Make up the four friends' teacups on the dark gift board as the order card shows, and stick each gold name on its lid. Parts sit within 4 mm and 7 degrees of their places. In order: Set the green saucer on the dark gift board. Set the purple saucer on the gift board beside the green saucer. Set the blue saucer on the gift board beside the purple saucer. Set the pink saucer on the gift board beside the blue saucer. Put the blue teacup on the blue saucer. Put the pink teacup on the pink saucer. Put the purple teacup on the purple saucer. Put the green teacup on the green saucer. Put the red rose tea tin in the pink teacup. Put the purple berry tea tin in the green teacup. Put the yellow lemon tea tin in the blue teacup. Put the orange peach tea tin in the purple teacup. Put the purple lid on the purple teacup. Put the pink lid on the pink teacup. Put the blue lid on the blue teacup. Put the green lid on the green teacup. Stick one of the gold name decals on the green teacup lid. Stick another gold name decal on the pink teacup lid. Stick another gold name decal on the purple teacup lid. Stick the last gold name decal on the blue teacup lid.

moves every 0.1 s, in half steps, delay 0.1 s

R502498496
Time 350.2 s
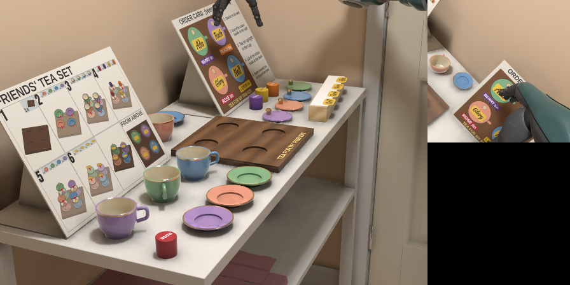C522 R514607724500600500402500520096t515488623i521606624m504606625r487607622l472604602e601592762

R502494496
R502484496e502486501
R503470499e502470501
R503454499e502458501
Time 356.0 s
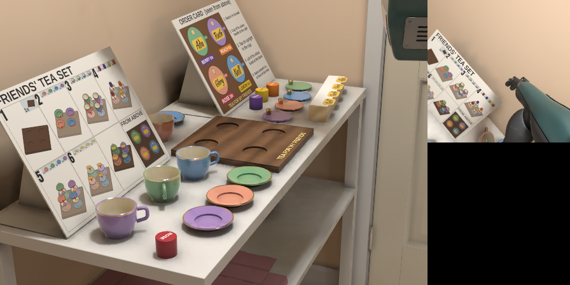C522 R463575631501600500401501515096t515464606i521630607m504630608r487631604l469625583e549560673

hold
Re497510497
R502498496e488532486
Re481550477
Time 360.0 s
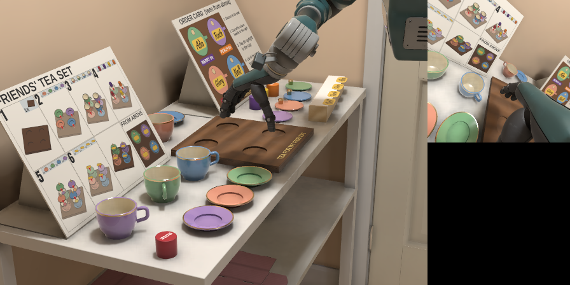C522 R517643611497600502425496565096t515483620i521611621m504612623r487612619l472609599e558581672

R523556466501510498500e439504464
R515536478e467506475
R509516489e488502493
hold
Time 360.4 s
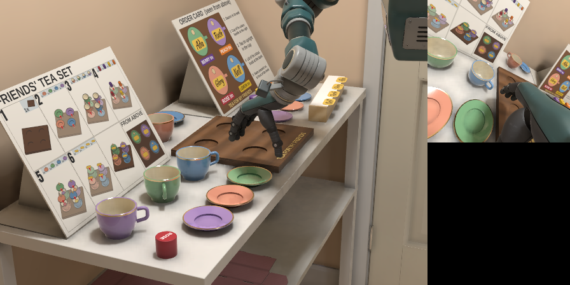C522 R520652606497600503428496569096t515483620i521611621m504612623r487612619l472609599e549582666

hold
hold
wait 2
R503500497500502500500
hold
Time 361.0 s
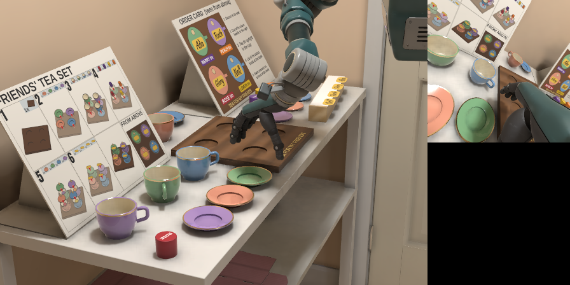C522 R521652606498600502428497569096t515483620i521611621m504612623r487612619l472609599e549582666

hold
R502498496
R500502496500496500500e496492500
R499508493500492500500e487482501
R494516489500484500500e470468494
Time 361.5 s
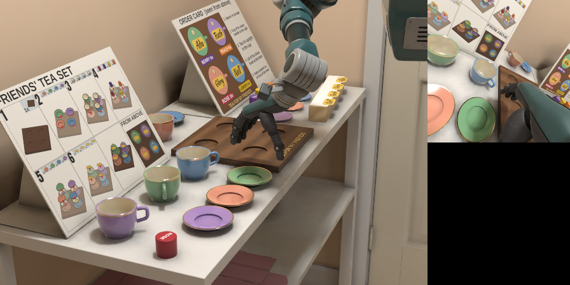C522 R520652606498600502426497567096t515483620i521611621m504612623r487612619l472609599e548581666

R491524485500478500500e449452481
R486532481500472500500e428436466
R486538481500472500500e415428450
R490540487500478500500e421440439
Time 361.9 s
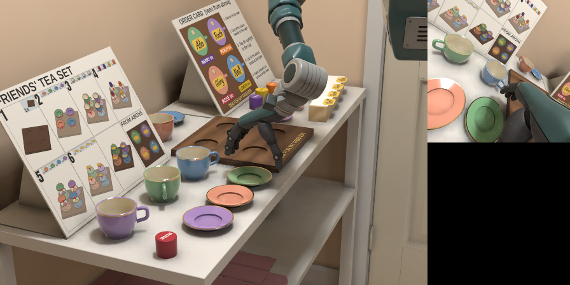C522 R518659603497600502416497554096t515483620i521611621m504612623r487612619l472609599e534570659

R494538493500486500500e438458442
R499532497e461480458
R501522498e479496472
R503510499e492500488
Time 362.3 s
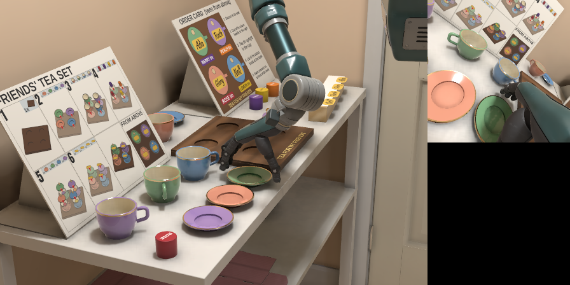C522 R517665602497600501413497548096t515483620i521611621m504612623r487612619l472609599e525565650

hold
R501500498
Rt500502502i500498502m500496502r500497502l500497502
Rt500508504i500492504m500490502r500492503l500493505
Rt500512504i500487504m500487502r500488502l500490506
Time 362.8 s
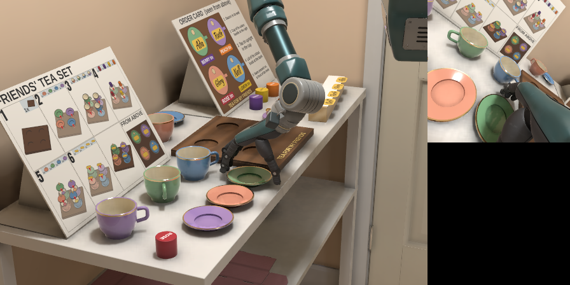C522 R517666602497600501413497548096t515485622i521609623m504607625r488608621l472606601e524565649

Rt500513502i500486502m500489500r500488501l500491505
Rt500509501i500490500m500501500r500489500l500494503
Rt500497499i500501500m500500501r500496500l500497502
Rt500502501i499499501m500498500
